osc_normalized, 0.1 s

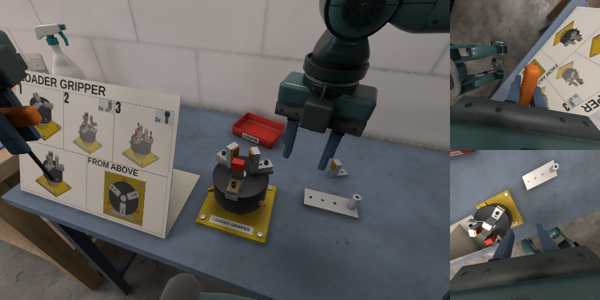R 347 -186 216, 0 -1 -100, -63 -77 1, 46. L 387 218 272, 0 -2 -100, 100 -3 0, 18. Base. Head -10 41. Camera 113 -13 456, 74 -13 -66, -17 -99 0

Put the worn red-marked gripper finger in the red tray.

[0.000, 0.000, 0.000, 0.000, 0.000, 0.000, 0.17, 0.000, 0.000, 0.000, 0.000, 0.000, 0.000, 0.99, 0.028, 0.042, 0.070, 0.000, 0.000]
